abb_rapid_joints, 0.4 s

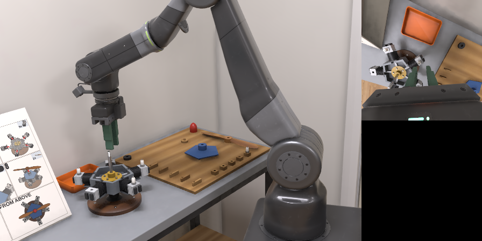R joints 0 33 81 0 66 -2, 562 -62 954, 0 0 -100, 4 -100 0, 23. Torso joints 405. Base. Camera -26 988 1424, 32 -89 -33, -94 -32 -6
MoveAbsJ [-0.3,33.1,81.3,0.2,65.7,-2.1], vmax, fine, tool0;
g_MoveTo 23.0;
Set_torso [405.0];
Set_base [0.0,0.0,0.0];

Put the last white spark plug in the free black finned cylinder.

MoveAbsJ [7.6,25.1,90.7,0.2,64.2,-13.3], vmax, fine, tool0;
g_MoveTo 24.0;
